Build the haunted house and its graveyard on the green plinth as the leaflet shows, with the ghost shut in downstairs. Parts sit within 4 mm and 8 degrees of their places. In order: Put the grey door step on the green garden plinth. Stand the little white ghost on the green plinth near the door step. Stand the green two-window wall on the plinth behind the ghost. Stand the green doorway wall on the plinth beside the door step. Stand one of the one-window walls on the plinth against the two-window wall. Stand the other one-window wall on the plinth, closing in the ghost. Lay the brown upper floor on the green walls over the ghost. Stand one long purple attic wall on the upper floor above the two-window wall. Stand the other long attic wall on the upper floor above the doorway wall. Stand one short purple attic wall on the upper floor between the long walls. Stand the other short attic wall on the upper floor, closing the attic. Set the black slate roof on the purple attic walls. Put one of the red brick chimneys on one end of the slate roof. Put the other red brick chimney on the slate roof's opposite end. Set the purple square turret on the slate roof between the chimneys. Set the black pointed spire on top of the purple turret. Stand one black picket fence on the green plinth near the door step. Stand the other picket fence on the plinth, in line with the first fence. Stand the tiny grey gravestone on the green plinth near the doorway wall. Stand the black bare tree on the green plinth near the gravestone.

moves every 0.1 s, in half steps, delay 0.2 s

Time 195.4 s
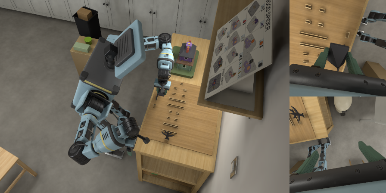C556 R480818387501600500474501403110e414799370 L529868512500600500404500529047e533815590

L552468591501498498500e466484579
L553468589
L553468589
L553468589
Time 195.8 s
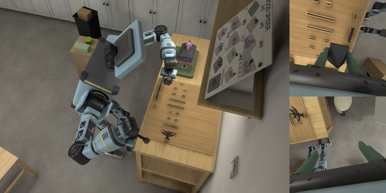C556 R480818387501600500474501403110e414799370 L541861532500600500404500529047e527813608

L553468589
L553468589
L553468589e470490537
L552468591e471486533
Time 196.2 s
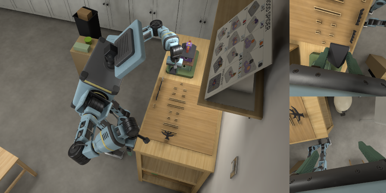C556 R480818387501600500474501403110e414799370 L552854552500600500404500529047e519812621

L552466591
L553468589
L555470591
L555468591
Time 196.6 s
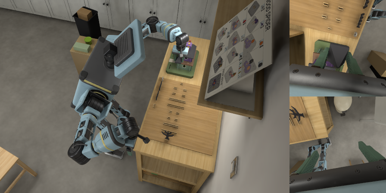C556 R480818387501600500474501403110e413798370 L563847572499600500404500529047e513810628

L553468589
L552472591
L552476588
L546486576e507484490
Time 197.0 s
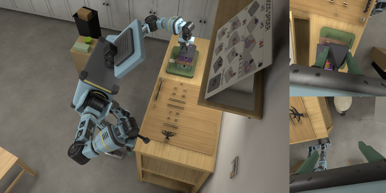C556 R480818387501600500474501403110e413798370 L575840592499600499404499529047e511809630

L538498560
L526510539
L514516518
L505516506
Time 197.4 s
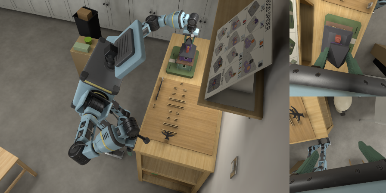C556 R480818387501600500474501403110e414799370 L584837609499600499404499528047e513806628

L502506501501500498500
hold
hold
L500506500
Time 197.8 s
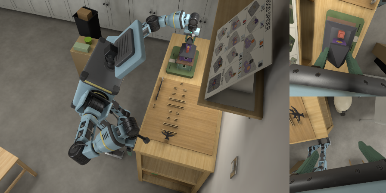C556 R480818387501600500474501403110e414799370 L586840611500600500404500529047e513807628

L501510498
L501512498
L500514500
L499514502
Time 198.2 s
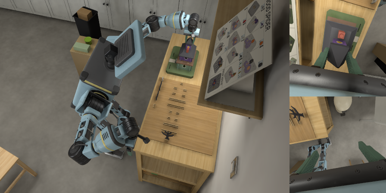C556 R480818387501600500474501403110e414799370 L586841611500600500404500529047e513808628

L499514502
L499514502
L499512502
L500508500
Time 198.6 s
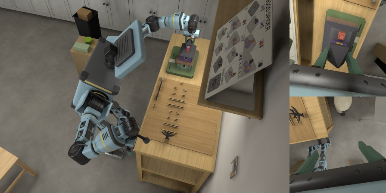C556 R480818387501600500474501403110e414799370 L586844611500600500404500529047e513809628

L500508500
L500506500
hold
L500504500
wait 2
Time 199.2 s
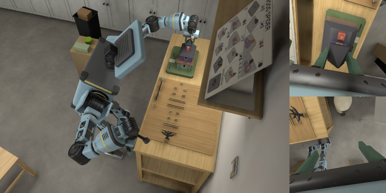C556 R480818387501600500474501403110e414799370 L585844611500600500404500529047e513809629

R503500500 L500500500
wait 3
L500500500500500500523
hold
hold
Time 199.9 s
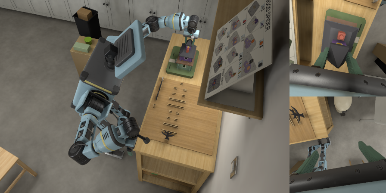C556 R481818387501600500474501403110e414799370 L585844611500600500404500529047e513809629

hold
L500496500
L500486500
L500472500
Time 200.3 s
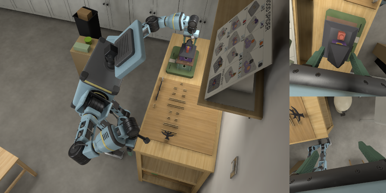C556 R481818387501600500474501403110e414799370 L585844611500600500404500529070e513809629

L500454500
L500440500
L501434498
L496442495
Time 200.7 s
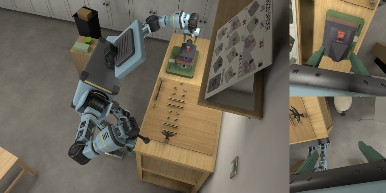C556 R481818387501600500474501403110e414799370 L585838612500600500404500529070e513807627

L486462485
L475488474502496501500
L461514461500488500500
L454532451499480502500e478518533
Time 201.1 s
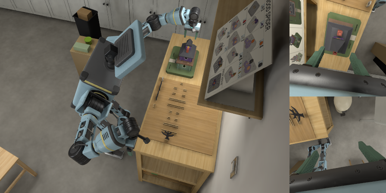C556 R481818387501600500474501403110e414799370 L584827610500600500404500529070e515803625

L453540450499472502500e476516529
L454544451499466502500
R500502500 L456546455499462502500
L458546456499462502500
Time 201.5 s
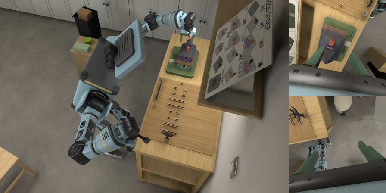C556 R481818387501600500474501403110e414799370 L575832600500600500401500515070e510806631

L458548456500462500500
L459548455500462500500
L458546456499462502500
L458546456499462502500
